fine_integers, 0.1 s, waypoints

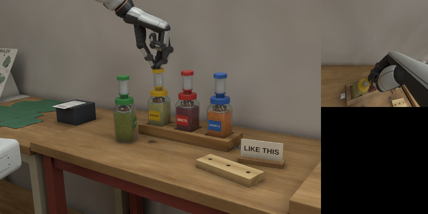R 607 -341 242, 7 -8 -99, 50 -86 10, 0, tips 22 60 175, 34 72 178, 9 72 177, -14 58 81, -31 59 73. Base. Camera -568 -696 393, 93 27 -24, 27 -96 -3
60727,-34094,24182,29445,7943,728,0,2158,5985,17511,3400,7184,17757,862,7159,17664,-1379,5844,8103,-3092,5881,7345,0,0,0

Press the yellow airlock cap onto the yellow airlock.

60602,-34376,23843,29519,7844,486,0,2196,6653,17247,3272,6754,17595,893,6820,17497,-1483,6031,7962,-3060,5917,7207,45,11,-1
